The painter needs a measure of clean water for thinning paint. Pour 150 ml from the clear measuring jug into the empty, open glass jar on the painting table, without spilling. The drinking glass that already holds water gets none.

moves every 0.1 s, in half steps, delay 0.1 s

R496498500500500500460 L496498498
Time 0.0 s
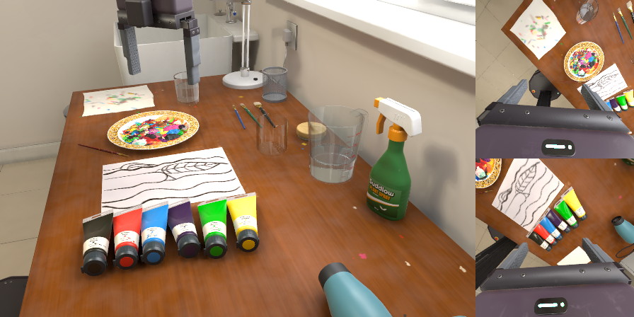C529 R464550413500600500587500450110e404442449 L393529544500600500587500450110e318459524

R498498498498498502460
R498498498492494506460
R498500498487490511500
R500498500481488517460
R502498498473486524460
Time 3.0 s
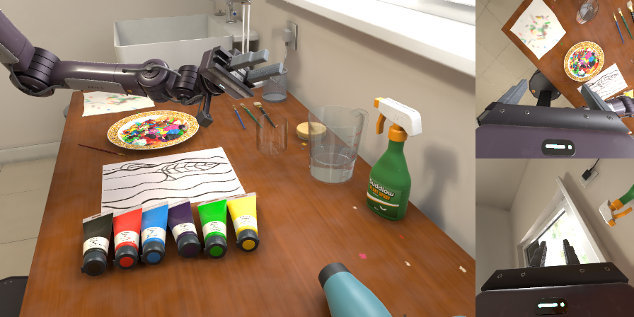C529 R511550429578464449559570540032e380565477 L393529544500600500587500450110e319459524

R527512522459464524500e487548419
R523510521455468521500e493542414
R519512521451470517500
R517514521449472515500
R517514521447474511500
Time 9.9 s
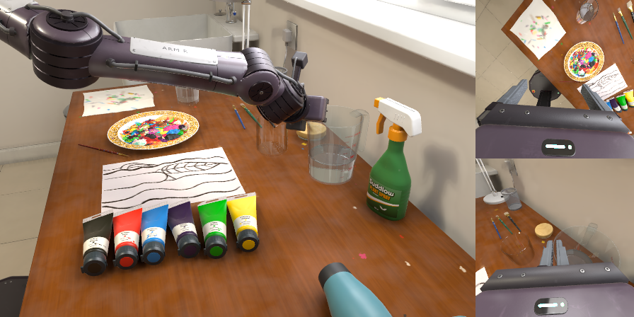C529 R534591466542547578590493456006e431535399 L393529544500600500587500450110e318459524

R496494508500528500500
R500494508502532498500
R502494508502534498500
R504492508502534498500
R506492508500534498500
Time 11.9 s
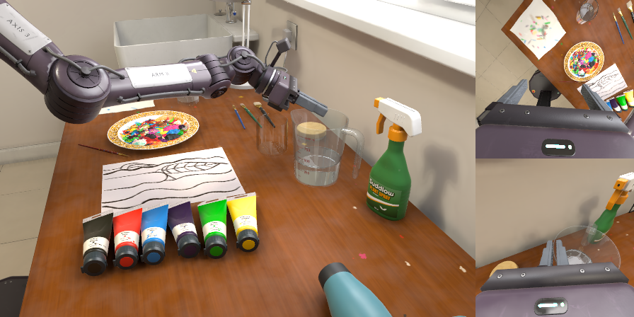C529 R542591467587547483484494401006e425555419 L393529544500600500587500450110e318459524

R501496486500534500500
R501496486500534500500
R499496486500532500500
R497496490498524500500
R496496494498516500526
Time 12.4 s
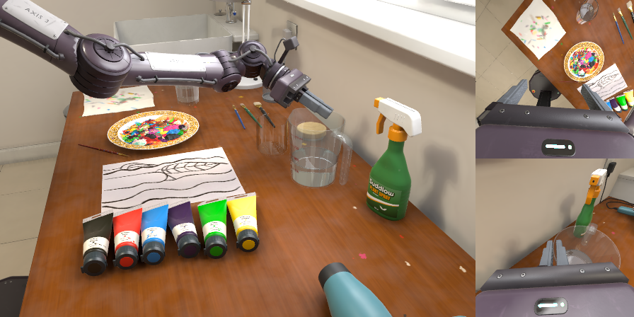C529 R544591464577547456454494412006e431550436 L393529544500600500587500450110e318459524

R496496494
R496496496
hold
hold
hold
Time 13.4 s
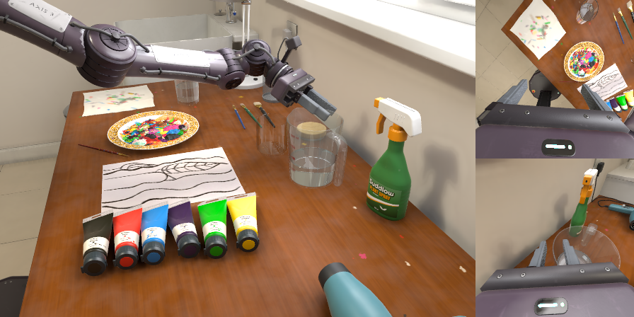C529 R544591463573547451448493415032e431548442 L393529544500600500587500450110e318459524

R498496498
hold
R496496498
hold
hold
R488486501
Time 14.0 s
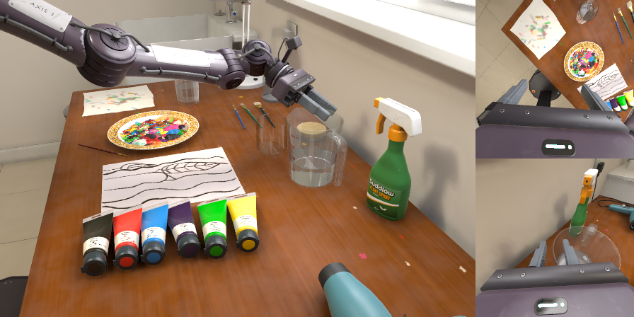C529 R544591463573547451448493415032e432548442 L393529544500600500587500450110e318459524

R478478505
R468470504502490500500
R460466502504476500500
R453466491504470500500
R449472479504468500500
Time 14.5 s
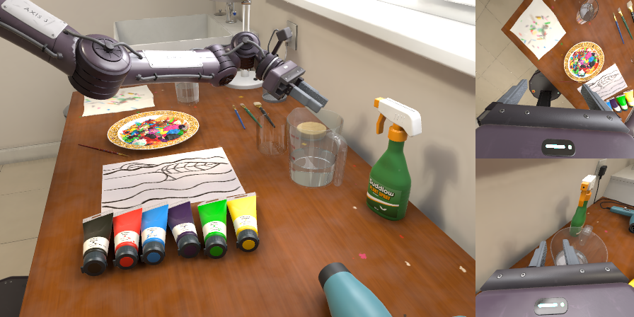C529 R539586465577548458456494411032e430551429 L393529544500600500587500450110e318459524

R450478469504466500500
R452486461502466500500e426536408
R455494451502466498500e411540423
R459500442504466498500e397546444
R466506436504466498500e396544464
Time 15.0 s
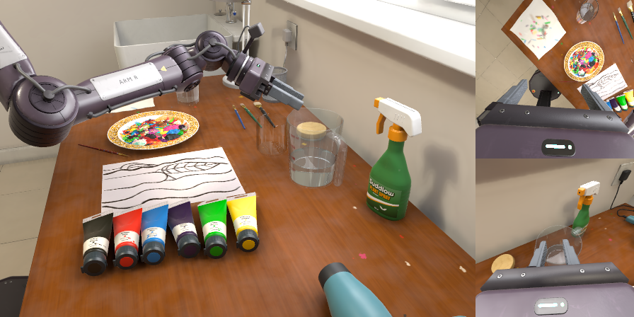C529 R526581456586548487487497401032e412561402 L393529544500600500587500450110e318459524

R476512433504466498500e411532477
R488520433504468500500e437516482
R498526434502466500500
R512532437502466500500
R525534442504466500500
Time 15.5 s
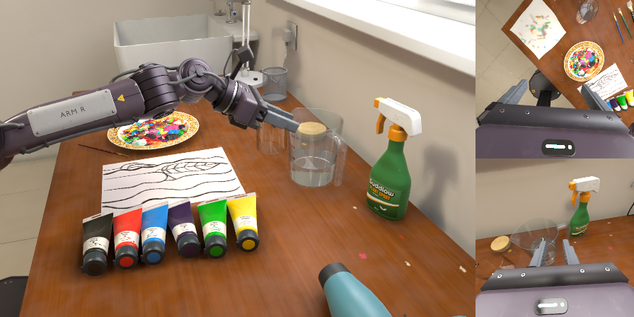C529 R521586438586548517519500402032e390568394 L393529544500600500587500450110e319459524

R537532454504468500500
R546530463504472500500
R539520476502480500500
R525510486502488500500
R510502495500494500500
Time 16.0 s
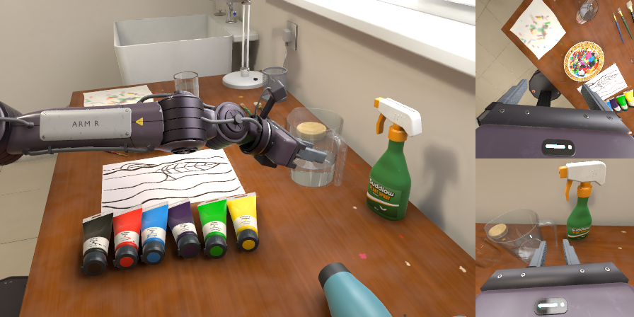C529 R531595426579547541545503411032e401560390 L393529544500600500587500450110e318459524

R500498498
hold
hold
hold
hold
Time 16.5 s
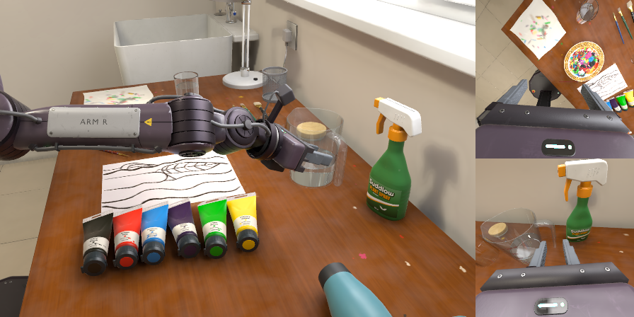C529 R533596425577547543547503412032e404559390 L393529544500600500587500450110e318459524

R500498502
R500498502
hold
hold
R504502506
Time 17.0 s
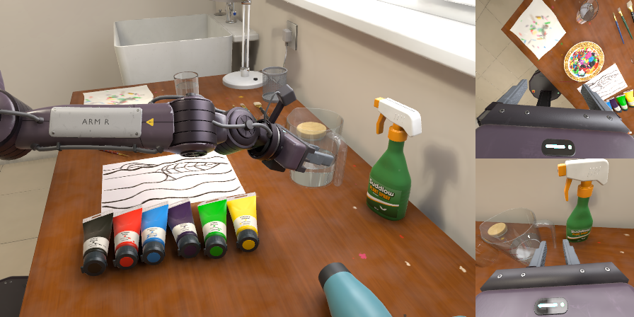C529 R533596426577547543547503412032e404559391 L393529544500600500587500450110e318459524

R513508511
R525516517500504500500
R531522520502506502500
R531520520
R527518518
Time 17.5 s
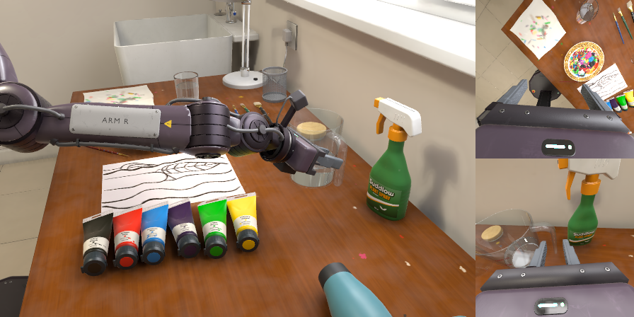C529 R540600430578547541545504411032e409558395 L393529544500600500587500450110e318459524

R525514515
R523512513
R517506509
R508502506
R502500502
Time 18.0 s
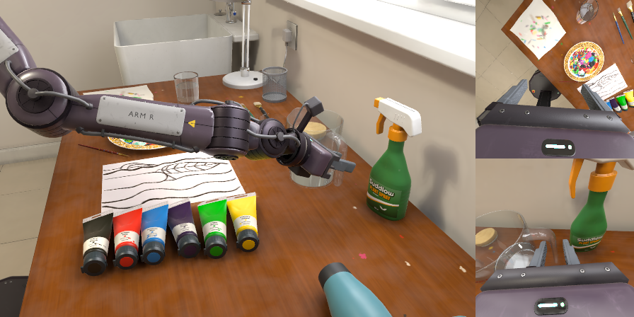C529 R547605433578547541545504411032e418555402 L393529544500600500587500450110e318459524

hold
hold
R496496500500500500468
hold
hold
R496496498
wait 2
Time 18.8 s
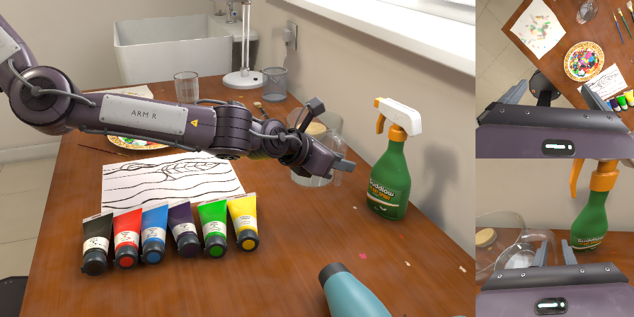C529 R547605434578547541545504411020e419555403 L393529544500600500587500450110e318459524

hold
hold
hold
hold
hold
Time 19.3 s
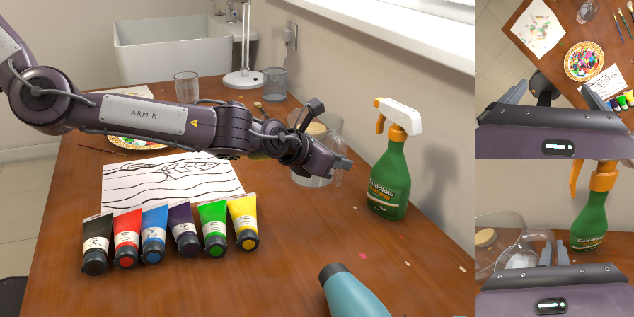C529 R547605434578547541545504411010e419555403 L393529544500600500587500450110e318459524

hold
R494496500
hold
R494496500
hold
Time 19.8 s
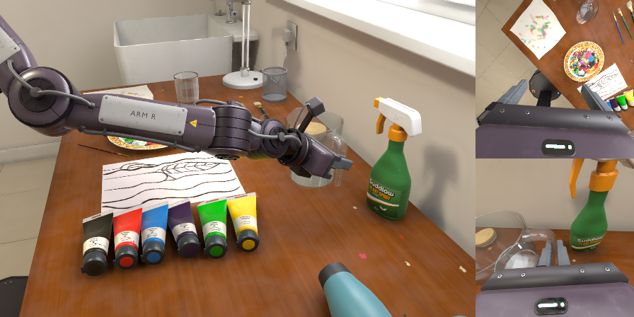C529 R547605434578547541544504411010e419555403 L393529544500600500587500450110e318459524

hold
R494492500
R494486500
R496474500
R498462500
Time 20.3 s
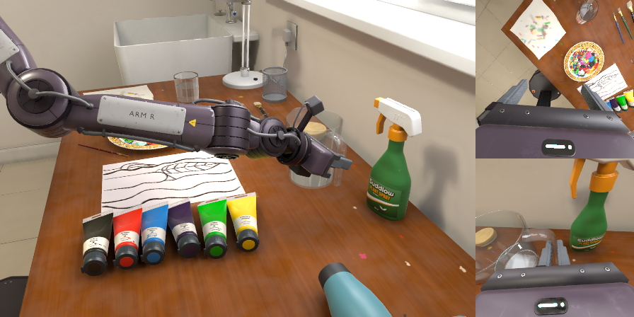C529 R547604434578548541545503411010e418556402 L393529544500600500587500450110e318459524

R498456500
R494458500
R494468500
R496480498
hold
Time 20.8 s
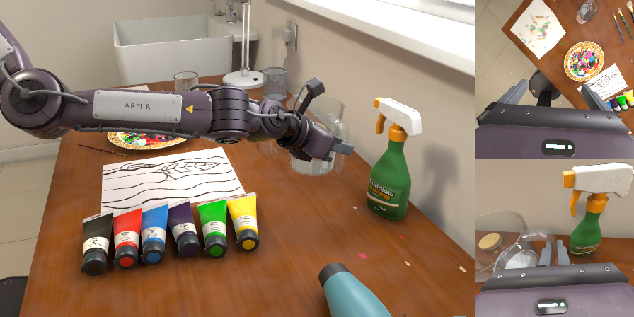C529 R547596434578548541545503411010e417555399 L393529544500600500587500450110e318459524

R496490500
R496492500
hold
R494492500
R488490503504498500500
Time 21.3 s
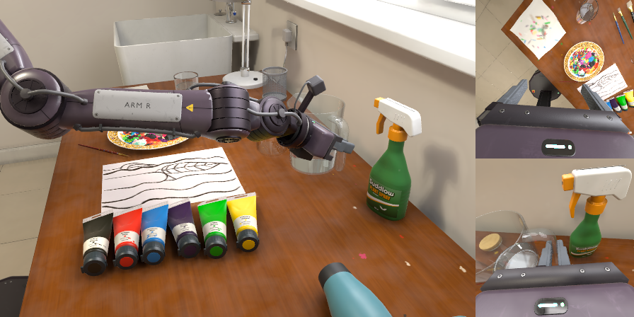C529 R547595434578547541545503411010e417555399 L393529544500600500587500450110e318459524

R480488507502498500500
R477480509496498496500
R473472512492496494500
R475468516487494491500
R481468517483494489500
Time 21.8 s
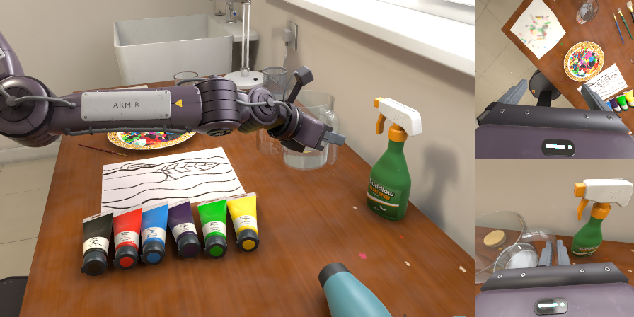C529 R542591436579547540547496412010e413556396 L393529544500600500587500450110e318459524

R489470521481494489500
R495470524481494487500
R499468524481494487500
R499468524481492487500
R497468524481492487500
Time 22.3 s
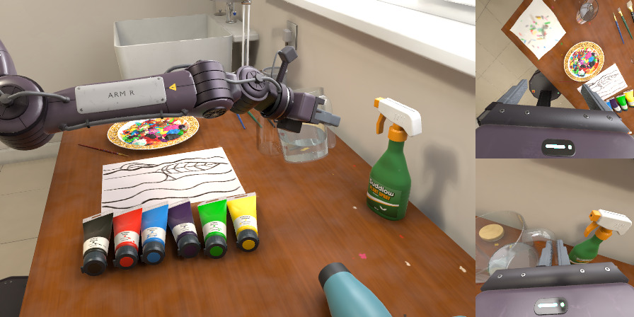C529 R542584442582545535550471418010e411556393 L393529544500600500587500450110e318459524

R497470524481494487500
R499470524481494485500
R498478526481494485500
R497482524481496485500
R497482522481496485500
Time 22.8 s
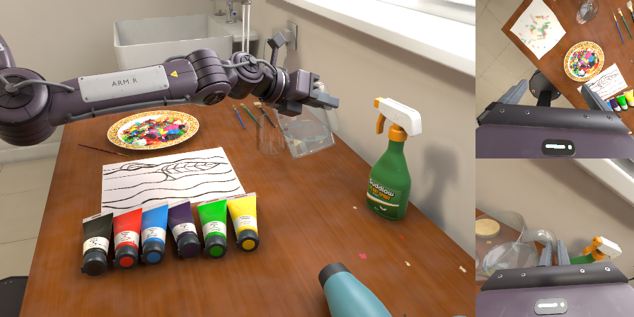C529 R542579449587540530549448430010e413553392 L393529544500600500587500450110e318459524

R493486522481496485500
R491490519481498487500
R491492515485500489500
R491492511487500491500
R490496507492498492500
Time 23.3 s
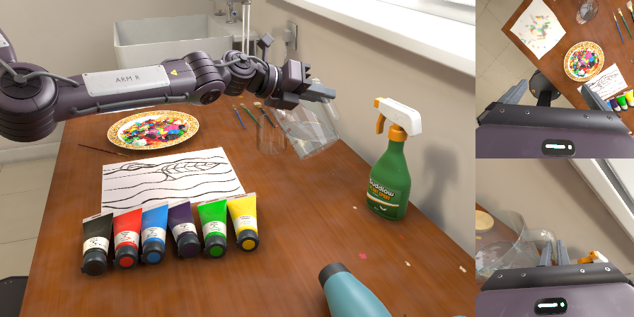C529 R541577455591533525542430442010e415551391 L393529544500600500587500450110e318459524

R492496502496500494500
R492496500498500498500
hold
hold
hold
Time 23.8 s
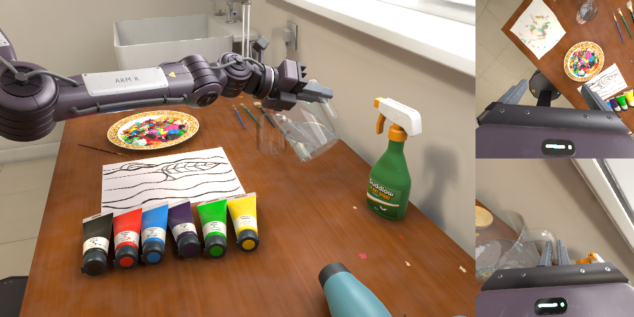C529 R541577455592532524540426446010e415550391 L393529544500600500587500450110e318459524

hold
hold
hold
hold
hold
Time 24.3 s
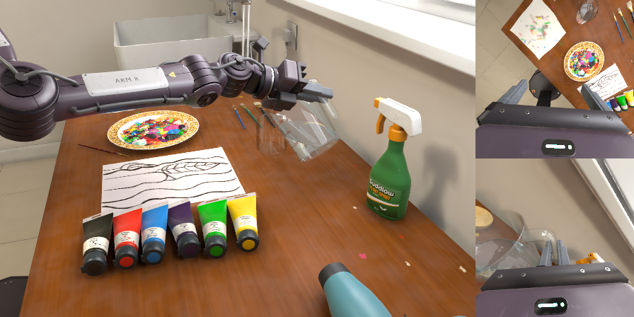C529 R541577455592532524540426446010e415550391 L393529544500600500587500450110e318459524

hold
hold
hold
hold
R496492500498500498500
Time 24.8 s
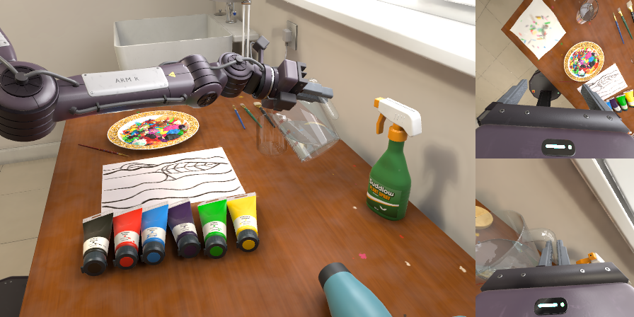C529 R541577455592532524540426446010e415550391 L393529544500600500587500450110e318459524

R494490502496500496500e510490501
R492486504496500496500
R490482505496500496500
R490482505496500494500
R490484505494500494500
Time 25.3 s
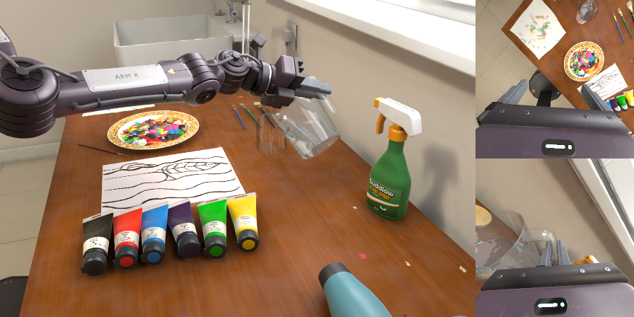C529 R540575457593530523537422449010e416548390 L393529544500600500587500450110e318459524

R490484507494500494500
R492480508494500492500
R490482507494500492500
R490482507494500494500
R490484507494500496500
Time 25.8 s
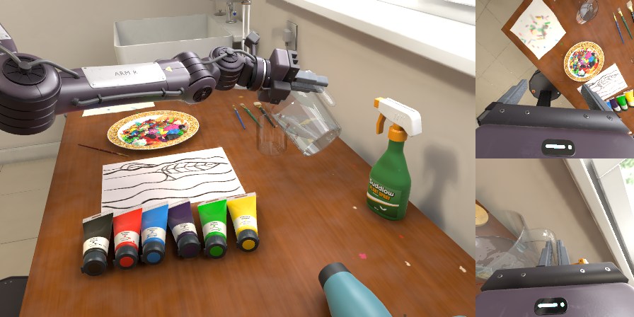C529 R538572459594526520532416456010e417547390 L393529544500600500587500450110e318459524

R492486504496500496500
R494490502498500496500
hold
R494492500500500498500
R494492500
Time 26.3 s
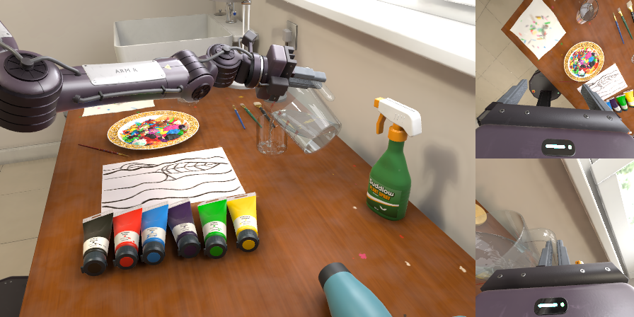C529 R538570460595524519530414458010e417546389 L393529544500600500587500450110e318459524

R494492500498500500500
hold
R496492500500500498500
R496492500
R494492500500500498500
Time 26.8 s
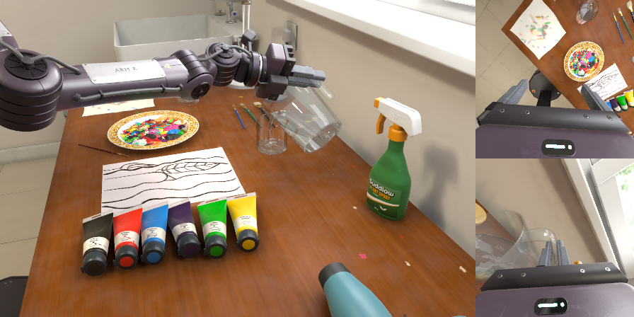C529 R537570460595523519529413460010e418545389 L393529544500600500587500450110e318459524

R494492500498500498500
hold
R494492500
R494492500500500498500
hold
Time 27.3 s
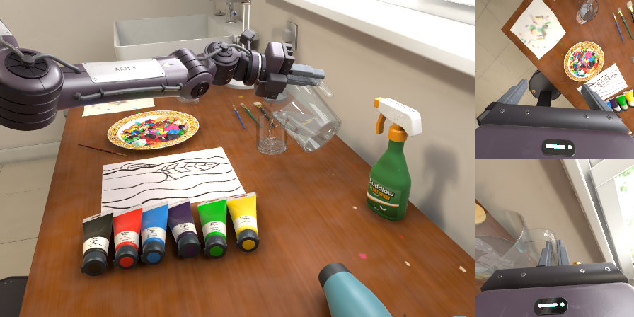C529 R537569461596523519529412461010e418545389 L393529544500600500587500450110e318459524

R496494500
R494494500498500498500
R494492500
hold
R496492500500500498500
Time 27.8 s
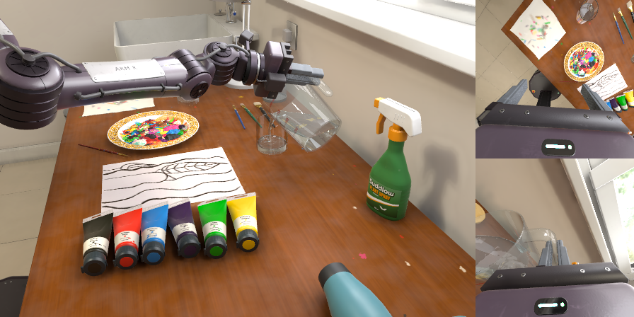C529 R537568461596522518527411462010e418545389 L393529544500600500587500450110e318459524

R494492502
hold
R496492500498500498500
R496492500
hold
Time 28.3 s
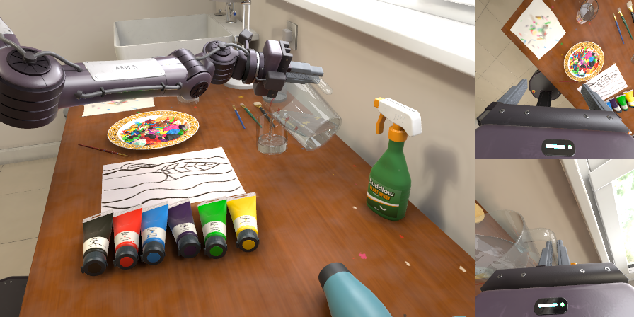C529 R537568461596521518526411464010e418544389 L393529544500600500587500450110e318459524

R494494500
hold
hold
hold
hold
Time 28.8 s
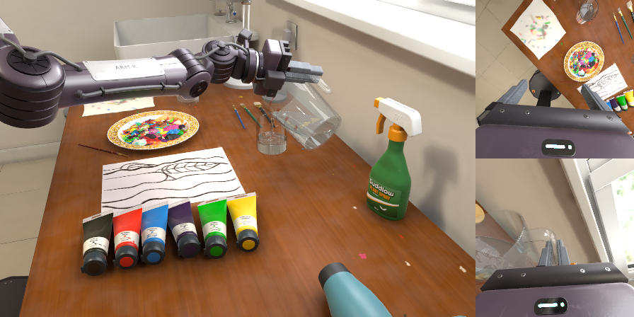C529 R536567462596521518526411464010e418544389 L393529544500600500587500450110e318459524

hold
hold
R496494498500500498500
hold
R496494500
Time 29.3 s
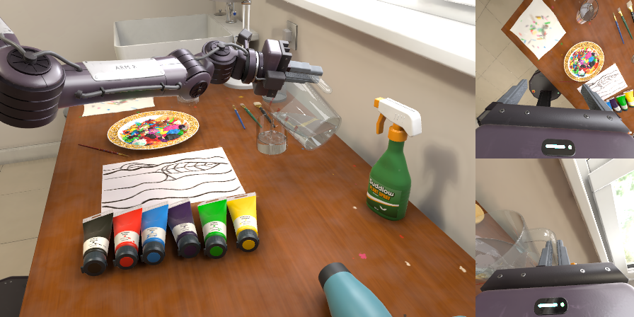C529 R536567462596521518526410464010e418544389 L393529544500600500587500450110e318459524

R494492500498500498500
R494492500
hold
R496494500
R496494500
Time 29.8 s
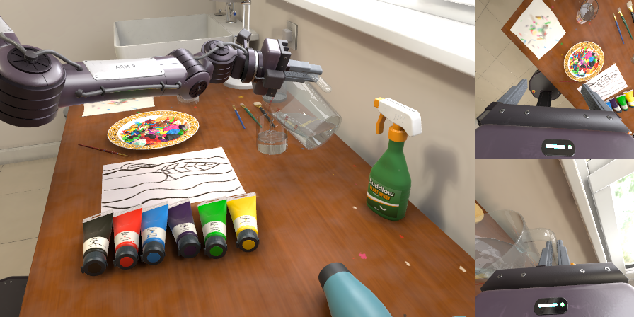C529 R536567462596520518525410465010e419544389 L393529544500600500587500450110e318459524

R494494500500500498500
hold
R500498496504500502500
R503500490508500508500
R509506481515500511500
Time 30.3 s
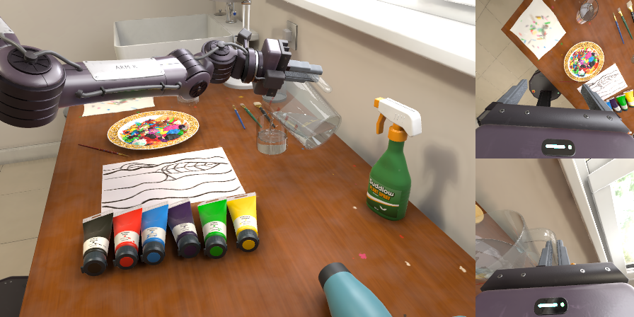C529 R536567462596521518526411463010e419544389 L393529544500600500587500450110e318459524

R513510475521500515500
R512514473525500517500
R511512475525500517500
R507516476525500517500
R501516476525502519500
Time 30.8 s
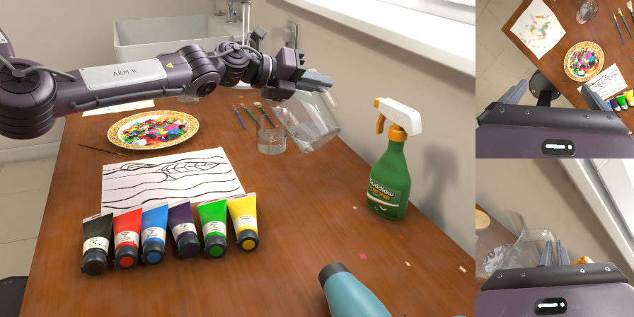C529 R540572455592531524539425446010e415549390 L393529544500600500587500450110e318459524

R490516473525504519500
R482516471525504517500e484514499
R480520469525504517500e482514497
R480518469527506516500e482516501
R482522469527508516500
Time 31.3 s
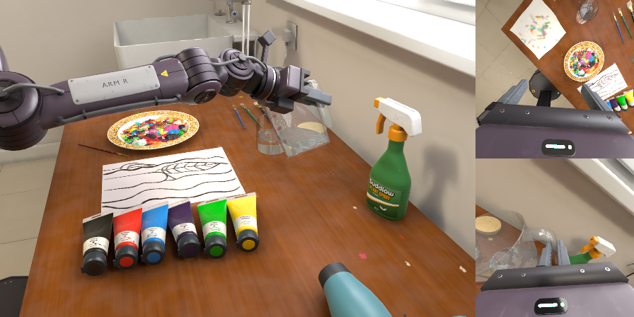C529 R538578448586541530548449429010e410553390 L393529544500600500587500450110e318459524

R482522469527506516500
R482522469527506516500
R480522469527508514500
R484524473527508514500
R495528476527506514500
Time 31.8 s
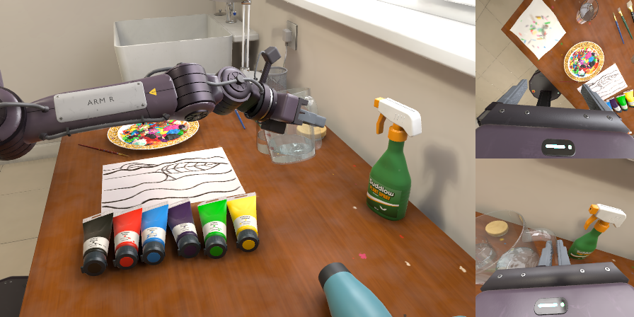C529 R534586439582545535549476416010e404558390 L393529544500600500587500450110e318459524

R515534479527506514500
R535538482527506514500
R553544487523506513500
R559546488515506509500
R539538490
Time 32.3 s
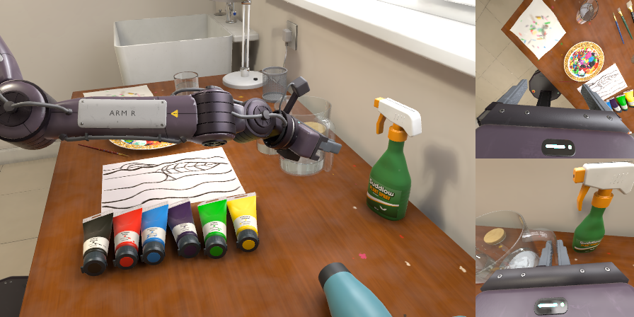C529 R543598435578547541546502411010e411558397 L393529544500600500587500450110e318459524

R512526493
R496516496502500500500
R494508498
R496502500
hold
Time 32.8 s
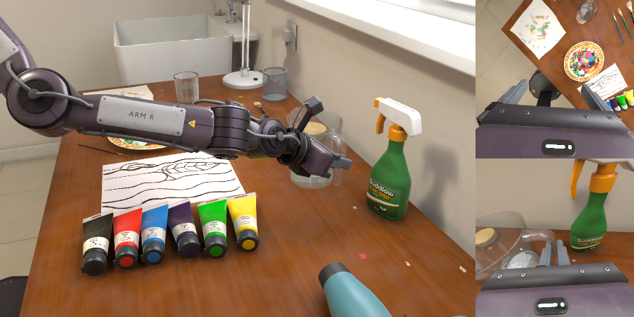C529 R547604434578547541545504411010e418556402 L393529544500600500587500450110e318459524

hold
hold
hold
hold
hold
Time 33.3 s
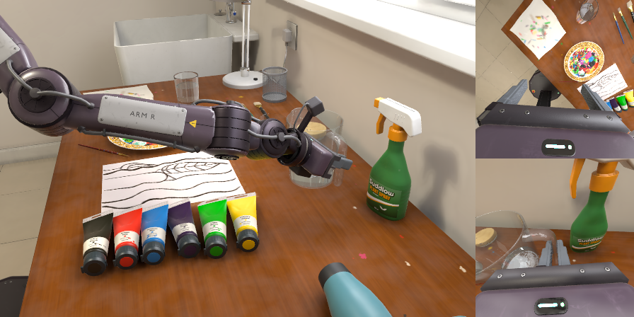C529 R547605434578547541545504411010e418555403 L393529544500600500587500450110e318459524

R496498500500500500522
hold
hold
hold
hold
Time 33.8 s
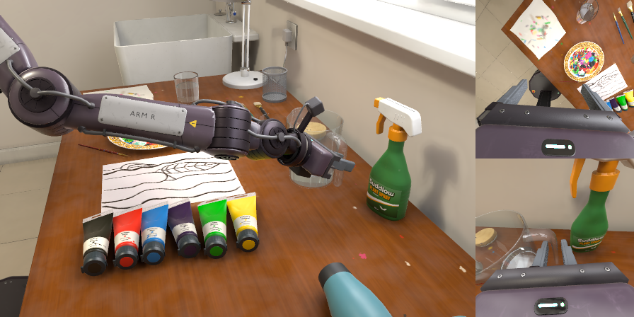C529 R547605434578547541545504411031e418555403 L393529544500600500587500450110e318459524

hold
R494496498
R486492495
R475486489
R463474482
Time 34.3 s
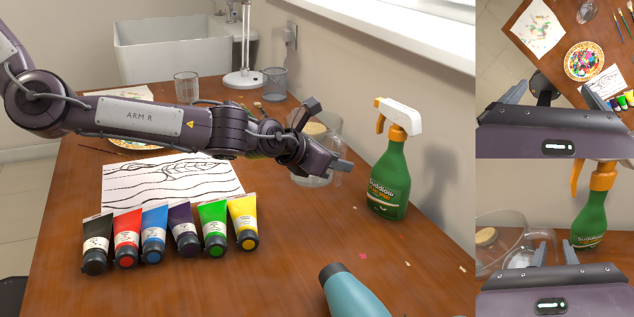C529 R545604433578547541545504411032e417556402 L393529544500600500587500450110e318459524

R450464475
R442452469
R440442469
R448430475
R463424482
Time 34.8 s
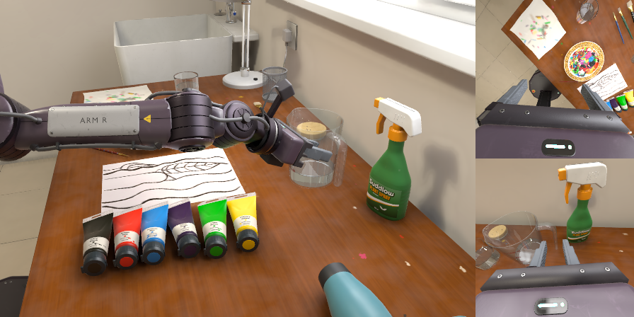C529 R532592426578547541544504410032e403560391 L393529544500600500587500450110e318459524

R477428489
R488438495
R494454498
R496472500
R498486500
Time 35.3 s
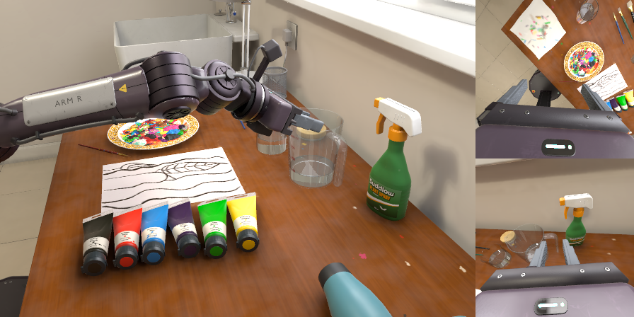C529 R527577424578547541545504411032e399558386 L393529544500600500587500450110e319459524

hold
hold
hold
hold
hold
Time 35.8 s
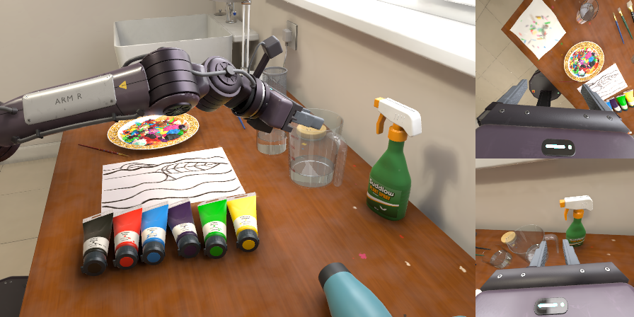C529 R527576424578547541545504411032e400558386 L393529544500600500587500450110e318459524

hold
hold
hold
hold
hold
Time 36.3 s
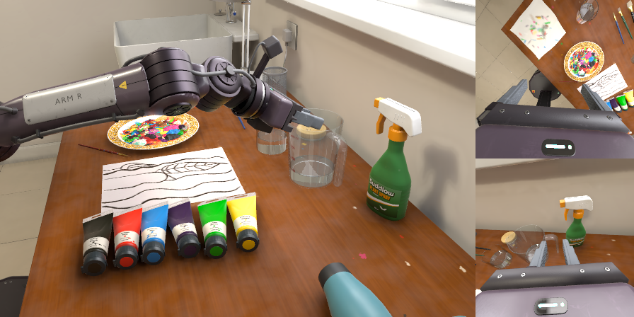C529 R527576424578547541545504411032e400558386 L393529544500600500587500450110e318459524

hold
hold
hold
hold
hold
